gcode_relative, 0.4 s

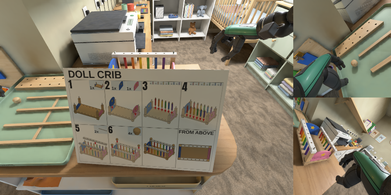R 688 -149 199, 20 21 -96, 67 69 29, 34, tips 15 22 124, 24 71 125, 6 71 125, -10 40 66, -21 39 60. L 441 755 62, 1 3 -100, -98 -19 -1, 34, tips 15 -23 124, 24 -71 126, 6 -71 125, -10 -41 64, -22 -40 57. Base. Head 11 34. Camera 170 18 456, 68 16 -71, 19 -98 -4

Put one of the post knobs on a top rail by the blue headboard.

T1 G91 G1 X0.0 Y0.0 Z0.0 A0.0 B0.0 C0.0 S33.5
T2 G91 G1 X25.8 Y-32.1 Z5.5 A-0.1 B-0.1 C-6.2 S37.3
T2 M100 (ring) 0.0 1.4 1.6
T2 M100 (little) -0.3 0.6 2.0
